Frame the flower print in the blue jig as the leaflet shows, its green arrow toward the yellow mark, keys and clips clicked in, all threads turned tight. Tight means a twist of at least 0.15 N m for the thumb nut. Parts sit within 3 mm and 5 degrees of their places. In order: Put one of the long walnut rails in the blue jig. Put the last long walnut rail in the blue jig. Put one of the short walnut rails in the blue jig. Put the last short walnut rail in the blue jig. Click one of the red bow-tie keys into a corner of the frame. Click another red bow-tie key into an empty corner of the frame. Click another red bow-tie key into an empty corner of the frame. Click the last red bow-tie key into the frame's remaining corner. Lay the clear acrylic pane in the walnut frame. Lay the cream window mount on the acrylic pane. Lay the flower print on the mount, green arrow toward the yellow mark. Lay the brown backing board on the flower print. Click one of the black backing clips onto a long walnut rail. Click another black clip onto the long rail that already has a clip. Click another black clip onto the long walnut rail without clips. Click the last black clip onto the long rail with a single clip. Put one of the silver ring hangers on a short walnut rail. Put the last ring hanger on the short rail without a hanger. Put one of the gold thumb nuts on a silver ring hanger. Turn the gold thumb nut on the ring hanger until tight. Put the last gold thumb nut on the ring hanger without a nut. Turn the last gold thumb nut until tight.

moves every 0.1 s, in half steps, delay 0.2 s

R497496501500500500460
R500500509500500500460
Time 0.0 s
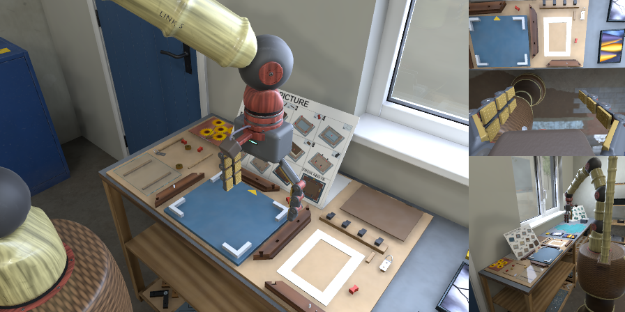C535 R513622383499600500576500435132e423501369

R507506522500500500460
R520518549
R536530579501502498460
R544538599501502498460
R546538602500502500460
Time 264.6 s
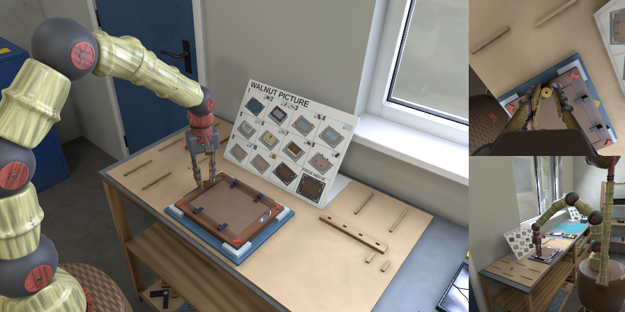C535 R476686478499600499589501545028e426555408

R501496498502386501500
R500496496503386499500
R499496497501388498488
R499496497500388500500
R499498497500394500500
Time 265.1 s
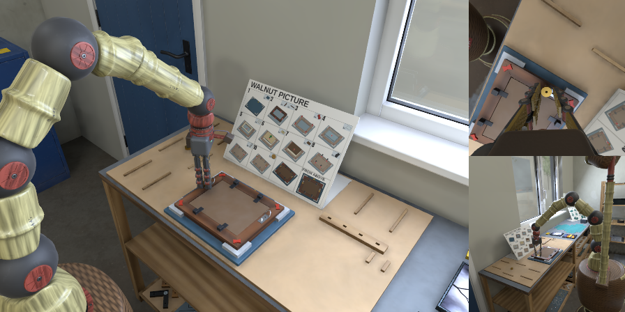C535 R476686478499600500505500600028e426555408

R501498498500434500500
R501498498500476500500
hold
hold
R501496498500500500490
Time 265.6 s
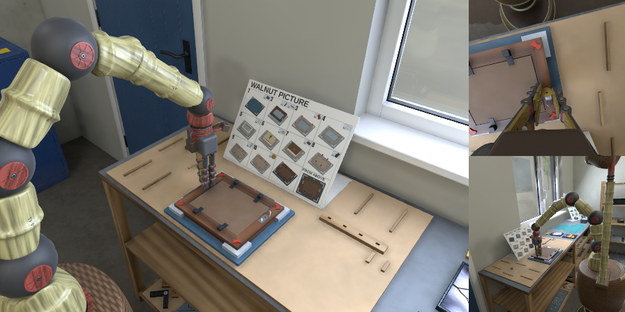C535 R475686478499600499439500579023e426555408

hold
hold
R502496496501548498500
R502496496501594498500
R501496498500612500500
R501496498500614500500
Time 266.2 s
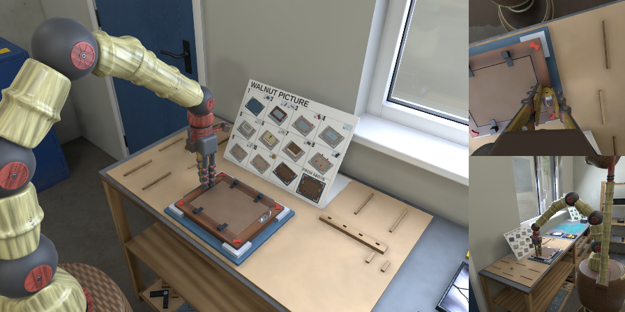C535 R475686478499600499449500586022e426555408

R501496498500612500500
R501496498500612500500
R501496498500614500500
R501496498500614500500
R501496498500612500500
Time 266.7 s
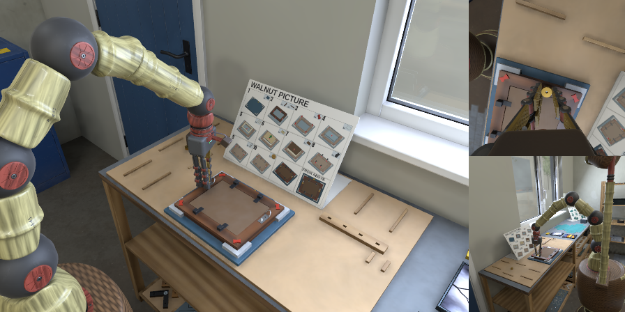C535 R476686478499600500549501587022e426555408

R501496498500612500500
R501496498500614500500
R501496498500614500510
R501496498500612500506
R501496498500598500500
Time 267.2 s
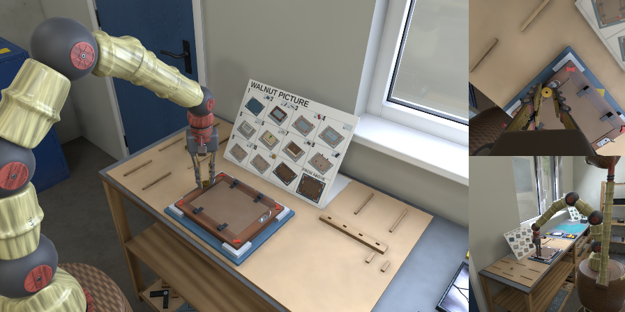C535 R476686478499600500600501501022e426555408

R501496498500520500500
R501496498500436500500
R499498497500394500500
R499498497503388499500
R499496497502388501500
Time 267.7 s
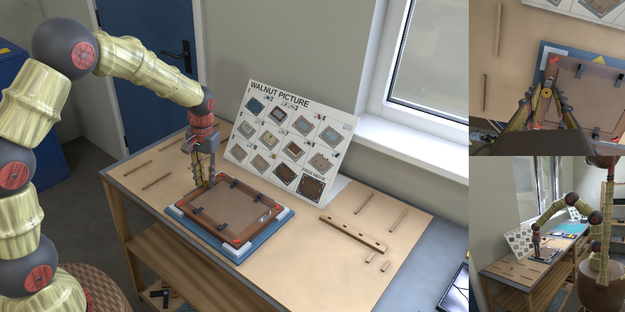C535 R476686478499600499593500464028e426555408

R499496497500386500500
R499498497500386500500
R499498497500388500500
R500496496500388500500
R501496498502386501500
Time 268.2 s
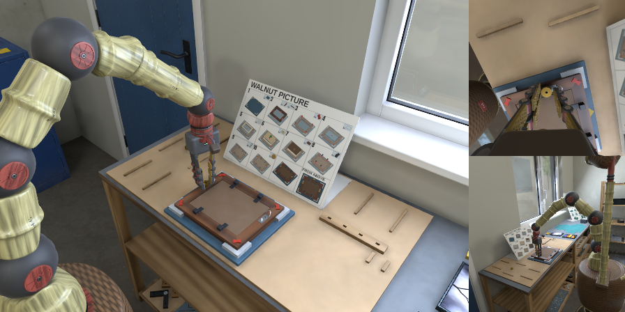C535 R476686478499600500578501563028e426555408

R499496497502386501500
R499496497501388498488
R499496497501388498500
R501498498500402500500
R501498498500480500500
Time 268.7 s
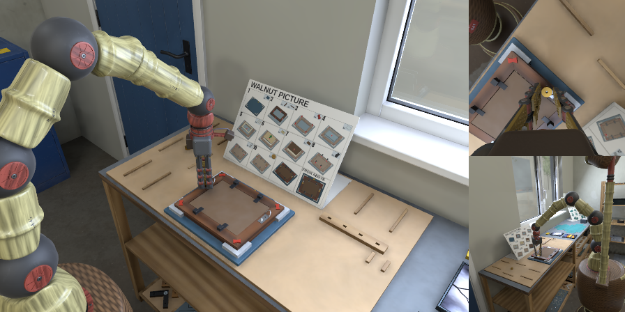C535 R476686478500600500485500599028e426555408

R501496498500564500500
R500496496502606501500
R500496496502614501500
R499496497500612500500
R499496497500612500490
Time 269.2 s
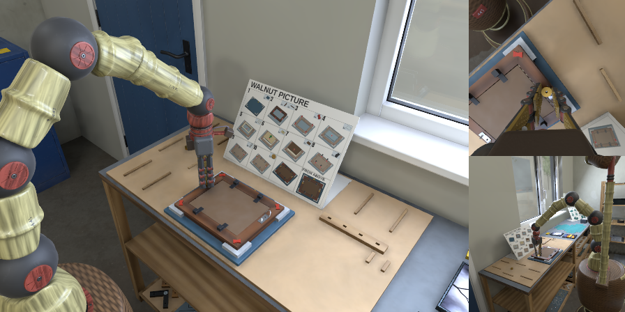C535 R476686478500600500488500599022e426555408

R499496497500614500500
R499496497500614500500
R501496498500612500500
R501496498502612501500
R501496498502614501500
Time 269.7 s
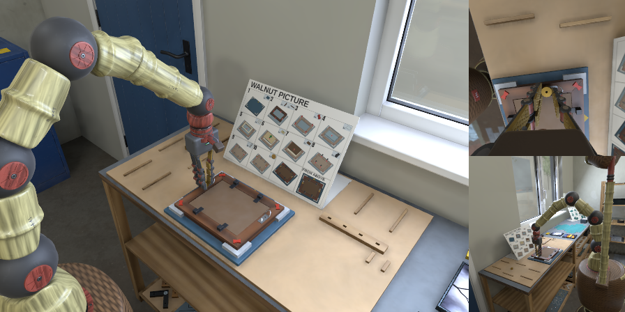C535 R476686478500600499580500560022e426555408

R501496498500614500510
R501496498500612500507
R501496498500604500500
R501496498500568500500
hold
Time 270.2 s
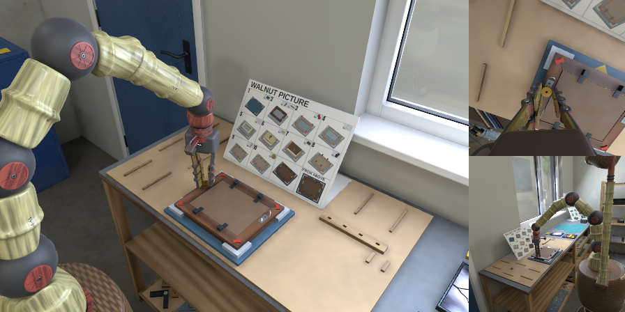C535 R475686478499600499592500461022e426555408

hold
hold
hold
hold
R499496497502454501500
R501496498502408501500
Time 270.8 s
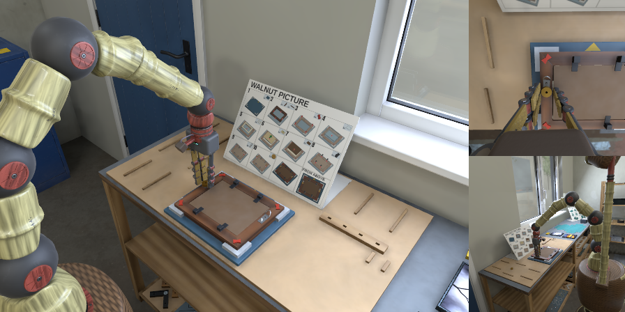C535 R476686478499600499576500435029e426555408

R501496498501388498500
R499498497501386498500
R499498497500388500500
R499496497500388500500
R501496498500386500500
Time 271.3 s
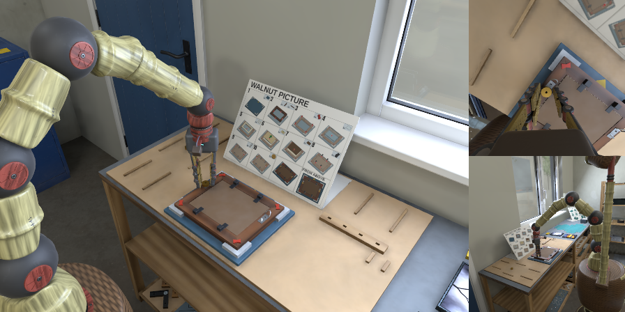C535 R476686478500600500600500505029e426555408

R499496497500386500500
R499498497500388500500
R501498498502388501500
R501496498502388501500
R502496496500388500487
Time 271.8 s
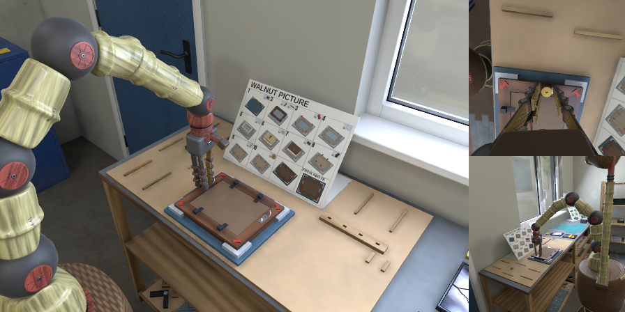C535 R475686478500600499546501589029e426555408

R499496497501386498500
R499498497500402500500
R499496497500480500500
R501496498500564500500
R502496496500606500500
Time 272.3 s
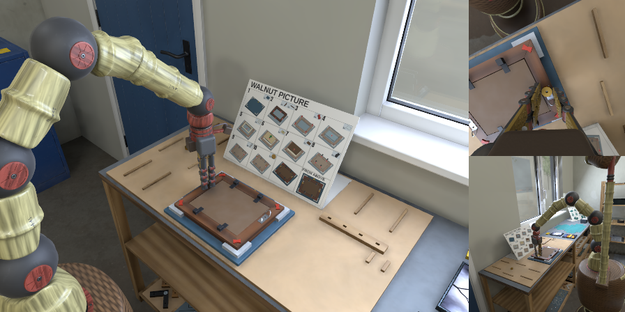C535 R476686478500600499449500586026e426555408

R502496496500614500500
R501496498500614500500
R499496497500612500490
R499496497501612498500
R499496497501614498500
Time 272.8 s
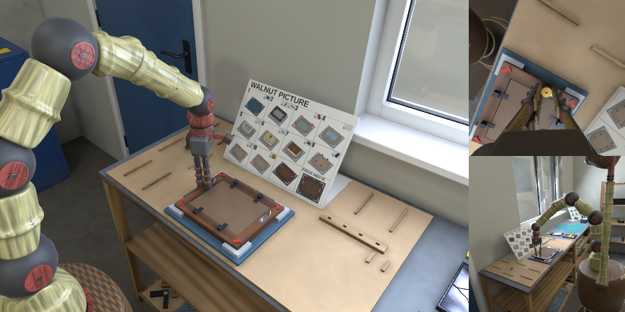C535 R476686478499600499530501595022e426555408

R499496497500614500500
R501496498502612501500
R501496498500612500500
R501496498500614500510
R499496497500614500506
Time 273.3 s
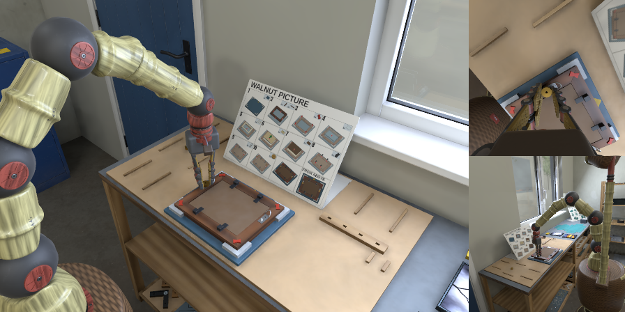C535 R476686478499600500598501522022e426555408

R499496497500598500500
R499496497500520500500
R501496498502436501500
R501496498502394501500
R502496496500386500500
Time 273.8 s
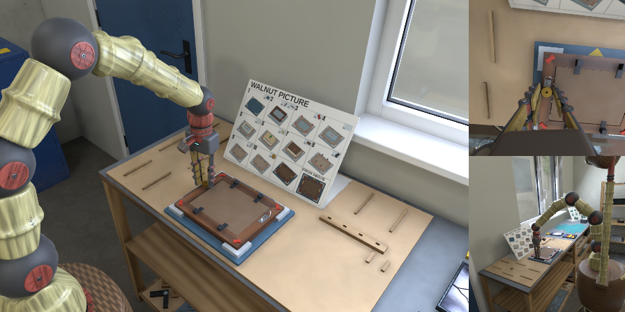C535 R475686478500600499585500448032e426555408

R499498497500386500500
R499498497500388500500
R499498497503388499500
R499496497502388501500
R500496496500386500500
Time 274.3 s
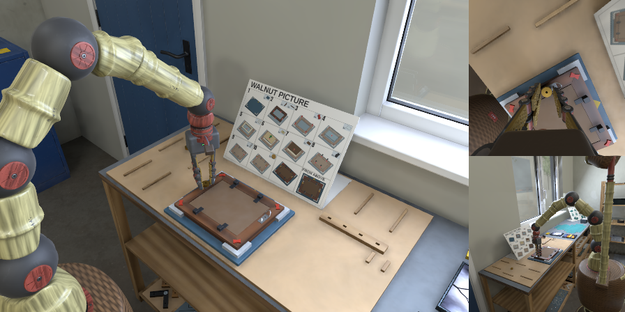C535 R476686478499600499589501545028e426555408

R501496498500386500500
R501498498500388500500
R501496498501388498488
R499496497503386499500
R499496497502394501500
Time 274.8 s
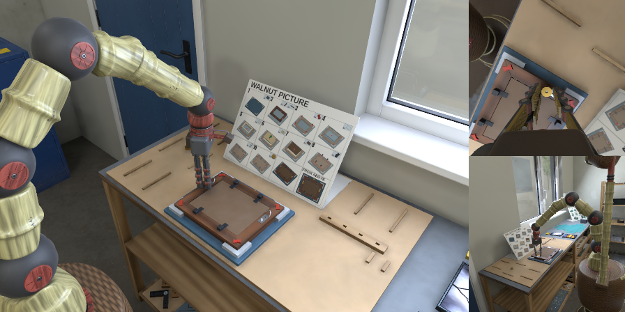C535 R476686478499600499506501600028e426555408

R500498496500434500500
R501498498500476500500
hold
hold
hold
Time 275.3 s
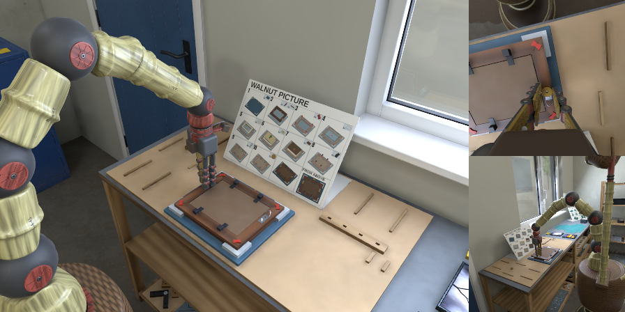C535 R476686478500600500439500579023e426555408

hold
R499496497500546500490
R499496497500594500500
R499496497500612500500
R501496498500612500500
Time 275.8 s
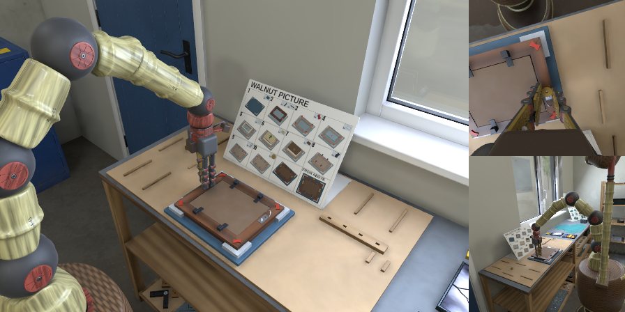C535 R476686478499600500449500586022e426555408

R501496498500612500500
R501496498500614500500
R501496498500614500500
R501496498500612500500
R501496498500612500500
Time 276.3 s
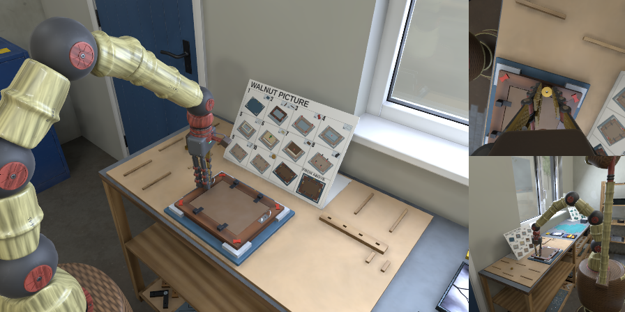C535 R476686478500600500549500587022e426555408

R501496498500614500500
R501496498500614500500
R501496498502612501510
R501496498502612501506
R501496498500598500500
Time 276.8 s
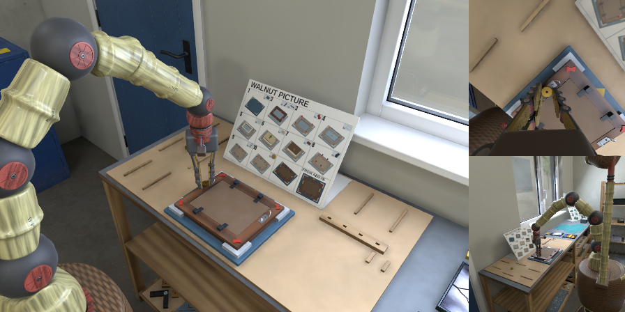C535 R475686478500600499600500501022e426555408

R501496498500520500500
R501496498500436500500
R501496498500396500500
R499496497502388501500
R499496497502386501500
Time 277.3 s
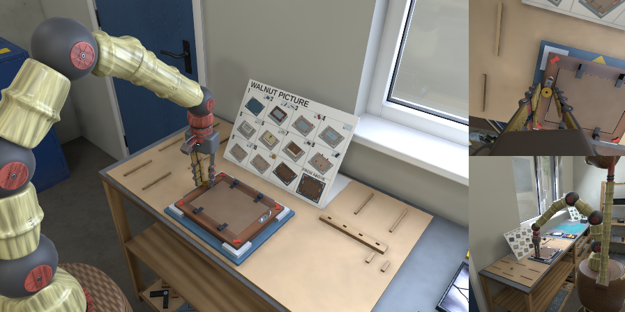C535 R476686478499600499593500464028e426555408

R499498497500386500500
R501498498501388498500
R501496498500388500500
R500496496500386500500
R499496497502386501500
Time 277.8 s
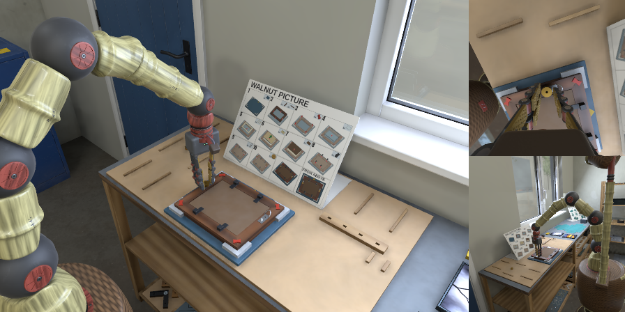C535 R476686478499600500578501562028e426555408

R499498497502388501500
R501496498500388500488
R501496498501388498500
R501496498503402499500
R499498497500480500500
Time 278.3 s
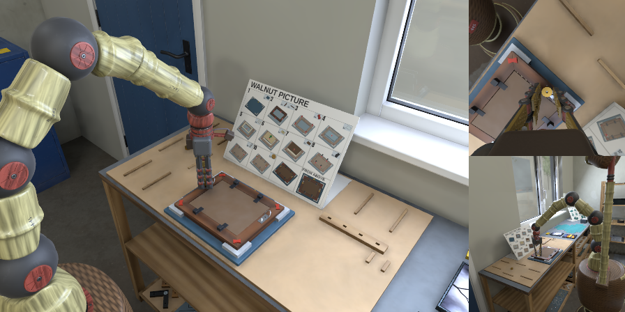C535 R476686478499600499485500599028e426555408

R500498496500564500500
R500498496500604500500
R502496496500612500500
R501496498500614500500
R499496497500614500490
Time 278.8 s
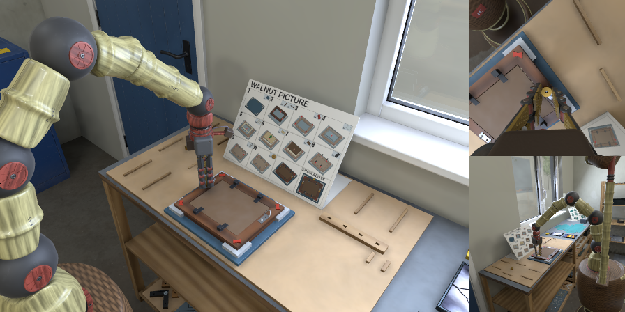C535 R476686478500600500488500599023e426555408

R499496497500614500500
R499496497500612500500
R499496497500612500500
R499496497502614501500
R499496497502614501500
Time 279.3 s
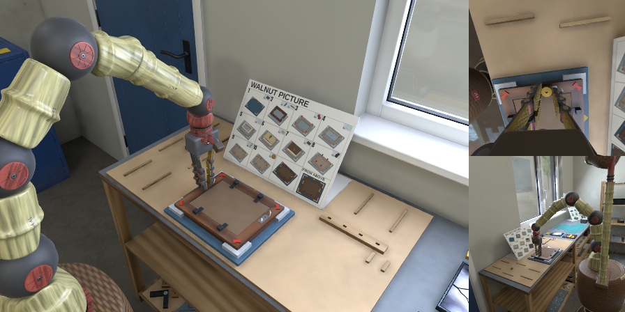C535 R476686478500600499580500560022e426555408

R501496498500612500510
R501496498500612500507
R501496498502606501500
R501496498502568501500
hold
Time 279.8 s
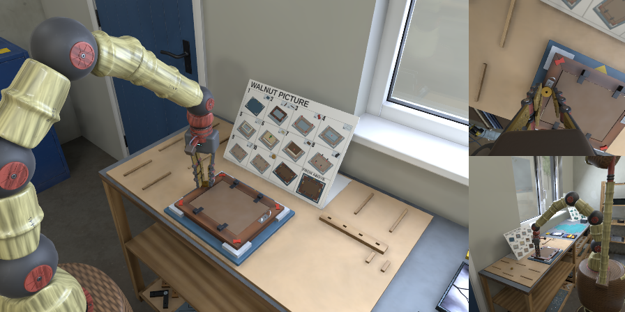C535 R476686478500600499592500461023e426555408

hold
R499498497500500500500
hold
hold
hold
R499496497500454500500
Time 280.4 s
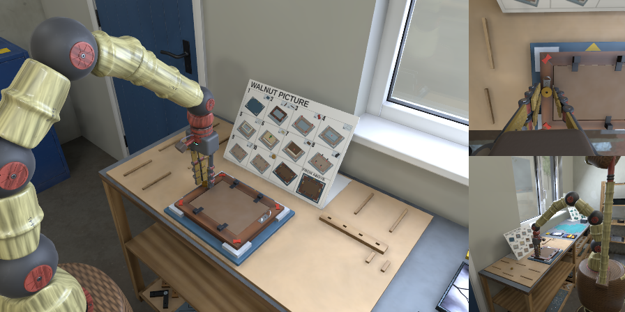C535 R476686478500600500576500435029e426555408

R499496497500406500500
R501496498500388500500
R501496498500388500500
R501496498500386500500
R499496497502386501500
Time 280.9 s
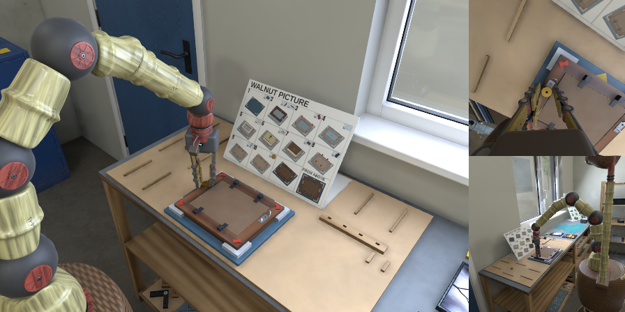C535 R476686478499600499600500494029e426555408

R499498497502388501500
R502498496500388500500
R501496498501386498500
R501496498501386498500
R499496497500388500500
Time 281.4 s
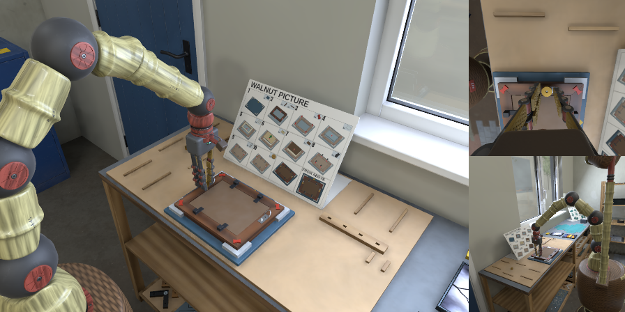C535 R476686478499600499555501584029e426555408

R499498497500388500487
R499498497502388501500
R499496497502402501500
R499496497500480500500
R501496498500564500500
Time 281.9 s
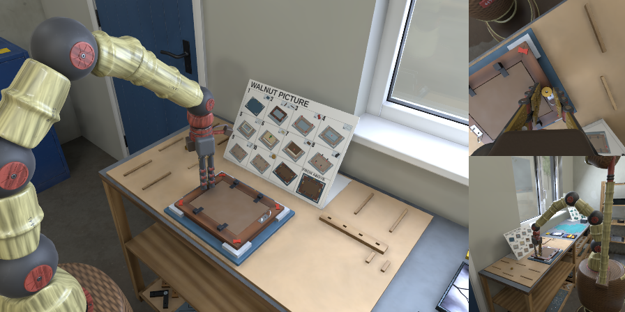C535 R476686478499600500456500590029e426555408

R502498496500604500500
R502496496500612500500
R502496496500614500500
R500496496500614500490
R499496497500612500500
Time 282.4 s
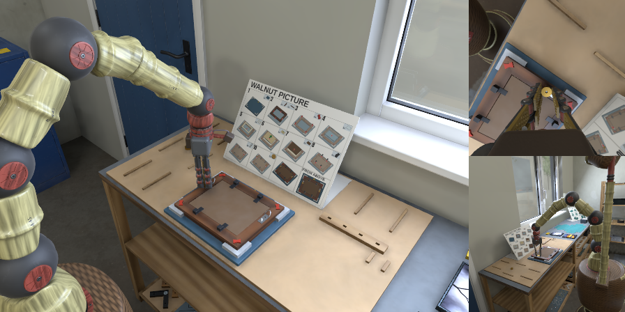C535 R476686478499600500519500598022e426555408

R499496497500612500500
R499496497499614502500
R499496497499614502500
R501496498500612500500
R501496498500612500510
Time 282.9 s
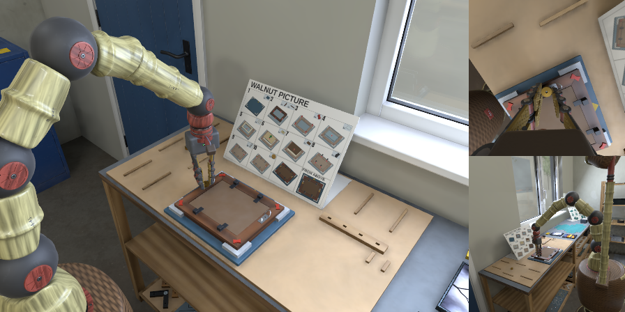C535 R476686478500600500595500532022e426555408

R501496498500614500507
R501496498502598501500
R501496498502520501500
R499496497500436500500
R499498497500396500500
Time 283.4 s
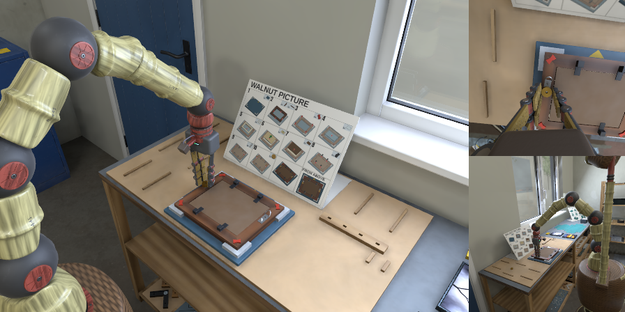C535 R476686478500600500583500444027e426555408

R499498497500388500500
R499496497500386500500
R499496497500386500500
R501496498502388501500
R501498498502388501500
